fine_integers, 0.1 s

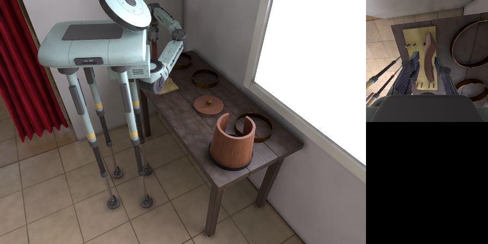R 230 612 209, -10 -3 -99, 94 32 -10, 36. Base. Camera 293 -1200 1103, 7 72 -69, 100 -8 1
22951,61171,20888,-17982,-24992,1233,3600,0,0,0

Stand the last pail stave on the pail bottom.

22866,61165,20720,-17965,-24988,1237,3602,1,0,1
